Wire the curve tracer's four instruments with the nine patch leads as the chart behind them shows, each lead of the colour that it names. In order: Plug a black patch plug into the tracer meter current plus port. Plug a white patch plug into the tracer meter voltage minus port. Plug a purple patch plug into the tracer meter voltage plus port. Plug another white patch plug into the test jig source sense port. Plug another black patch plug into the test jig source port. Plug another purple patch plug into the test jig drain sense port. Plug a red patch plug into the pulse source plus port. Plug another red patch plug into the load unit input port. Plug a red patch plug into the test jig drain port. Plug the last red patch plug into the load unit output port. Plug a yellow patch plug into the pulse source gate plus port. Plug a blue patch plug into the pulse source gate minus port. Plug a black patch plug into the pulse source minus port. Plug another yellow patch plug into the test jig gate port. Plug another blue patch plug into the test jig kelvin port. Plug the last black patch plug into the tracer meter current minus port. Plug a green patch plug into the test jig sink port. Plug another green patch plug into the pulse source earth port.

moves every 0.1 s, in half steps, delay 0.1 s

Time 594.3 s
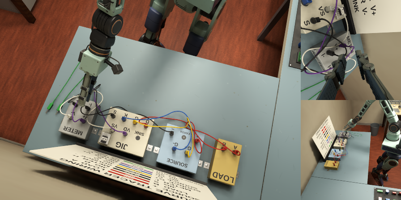C573 R439700314462571440482431430026e494581401

R500500494511474525500
R500502494510474523500
R500502494510474523500
R500500494511474525500
R502500496513472523500
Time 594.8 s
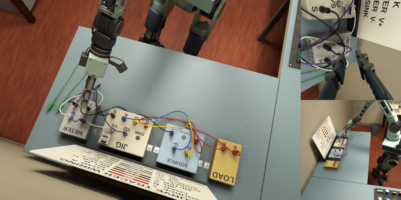C573 R439700313461568438516439423026e496582398

R502500496513474523500
R499500496510474523500
R502502493510474523500
R500502497511474525500
R502500496511474525500
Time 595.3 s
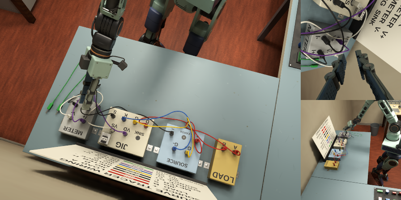C573 R439700311461566436548455425026e498583395

R500502497512474522500
R500502494512474522500
R500500494511474525500
R502500493511474525500
R500500494511474525500
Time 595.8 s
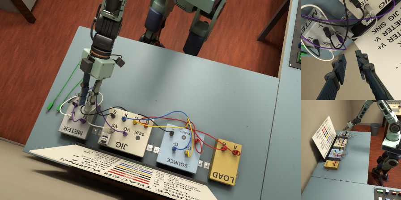C573 R440701310463565434573476436026e500584392

R499500496510474523500
R503502492512474522500e499504496
R502502490512476522500
R499502493506486513500
hold
